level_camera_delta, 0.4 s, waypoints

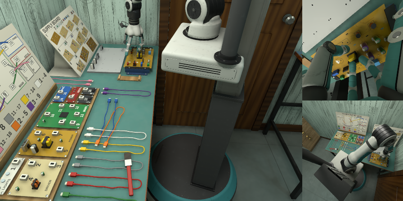R -92 598 1254, -1 100 -1, 100 1 -3, 32, tips 0 -24 146, 112 -36 130, 14 19 147, -15 20 146, -113 -36 129. Base. Camera 1461, 1 62 78, 100 -1 0

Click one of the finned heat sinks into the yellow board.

R398501556500500500492t500505499i500500500m497495499r503496500l501500500
